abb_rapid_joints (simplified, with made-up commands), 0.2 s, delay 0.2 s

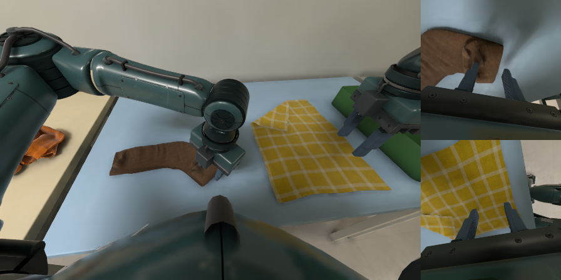R joints 138 68 -123 121 -69 93 -42, 356 -299 928, -1 0 -100, -100 -1 1, 50. L joints 100 14 -96 117 94 -91 63, 326 16 837, 9 13 -99, -62 -77 -16, 46. Torso joints 251. Base. Head 3 47. Camera 109 4 1178, 68 4 -73, 5 -100 0
T_ROB_R: MoveAbsJ [137.8,68.2,-122.6,121.0,-68.9,92.9,-42.0], v10, fine, tool0;
T_ROB_R: g_MoveTo 50.1;
T_ROB_L: MoveAbsJ [100.1,14.0,-95.5,117.1,93.9,-91.1,63.4], v10, fine, tool0;
T_ROB_L: g_MoveTo 45.9;
Set_torso [250.8];
Set_base [0.0,0.0,0.0];
Set_head [3.0,46.9];

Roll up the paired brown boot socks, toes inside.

T_ROB_R: MoveAbsJ [137.7,68.1,-122.6,120.8,-68.9,92.8,-42.1], v10, fine, tool0;
T_ROB_L: MoveAbsJ [97.5,13.6,-98.1,116.9,90.4,-89.3,63.9], v60, fine, tool0;
